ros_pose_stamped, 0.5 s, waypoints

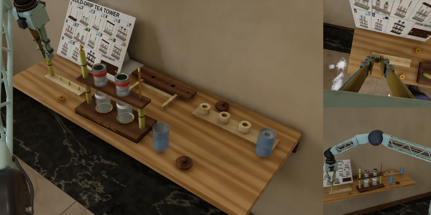R 941 627 131, 17 -4 -98, -21 -98 0, 21. Base. Camera -164 -387 957, 72 30 -63, 39 -92 0
pose: {position: {x: 0.9411, y: 0.6269, z: 0.1307}, orientation: {x: 0.991, y: -0.104, z: 0.088, w: 0.010}}
gripper: {position: 0.0208}
base: {forward: 0.0000, left: 0.0000, turn_left: 0.000}

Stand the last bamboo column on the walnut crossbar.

pose: {position: {x: 0.9313, y: 0.5976, z: 0.2781}, orientation: {x: 0.991, y: -0.104, z: 0.087, w: 0.010}}
gripper: {position: 0.0110}
base: {forward: 0.0001, left: 0.0000, turn_left: 0.000}
